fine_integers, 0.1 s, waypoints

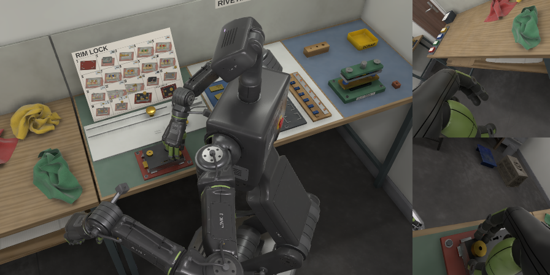R 292 -32 873, 0 -1 -100, 0 100 -1, 33, tips 15 23 125, 24 71 126, 6 71 125, -10 41 65, -22 40 57. L 299 485 1101, 0 -1 -100, -100 0 0, 36, tips 15 -21 125, 24 -72 126, 6 -72 126, -10 -40 66, -22 -39 60. Base. Camera -233 861 2169, 27 -59 -76, -92 -39 -2
29212,-3181,87328,64,-31402,199,3279,1532,2300,12460,2361,7068,12560,641,7090,12526,-978,4052,6504,-2154,3977,5716,29943,48475,110085,22183,-22206,125,3641,1549,-2072,12481,2420,-7199,12554,611,-7226,12552,-980,-4022,6588,-2154,-3930,5958,0,0,0

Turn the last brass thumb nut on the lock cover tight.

29419,-3261,87406,6916,-30632,165,3282,1538,2308,12464,2341,7110,12536,640,7221,12560,-981,4051,6523,-2110,4013,5783,29928,48451,110092,22064,-22371,188,3647,1550,-2071,12481,2419,-7212,12557,613,-7215,12552,-983,-4026,6542,-2137,-3932,5928,-4,-6,0
